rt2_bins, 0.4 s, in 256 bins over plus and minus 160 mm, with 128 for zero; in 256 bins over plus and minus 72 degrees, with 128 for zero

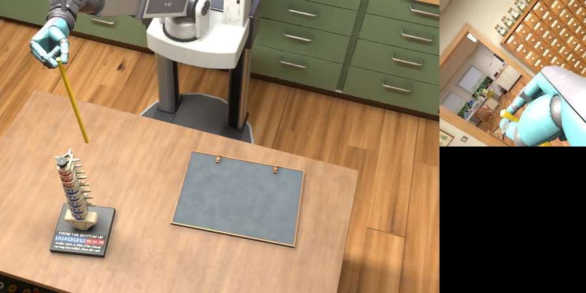R 791 -28 693, 63 78 -1, 78 -63 -4, 0, tips 16 39 122, 17 59 121, 7 32 70, -8 28 64, -17 31 56. Base. Camera 1570 564 1615, -58 -15 -80, -29 96 3

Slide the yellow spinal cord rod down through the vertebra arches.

0 146 100 125 128 128 128 255 128 128 128 128 128 128 128 128 128 128 128 128 128 128 128 128 128 128
